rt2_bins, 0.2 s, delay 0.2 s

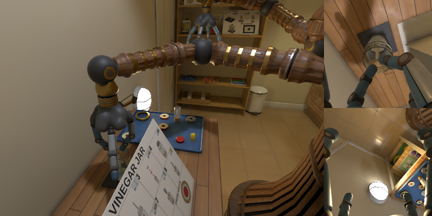R 688 -320 359, 0 0 -100, 0 100 0, 195, tips 0 -110 179, 109 0 179, 0 109 179, -109 0 179. L 686 572 149, 0 0 -100, -77 -64 0, 12, tips 0 16 179, 132 0 168, 0 -16 179, -130 0 169. Base. Camera 299 912 586, 44 -75 -50, -87 -50 -2

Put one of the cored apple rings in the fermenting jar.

0 128 128 128 128 128 128 0 128 128 128 128 128 128 128 128 128 128 128 128 128 128 128 128 128 128 239 128 128 128 129 128 127 128 128 128 126 128 126 128 128 128
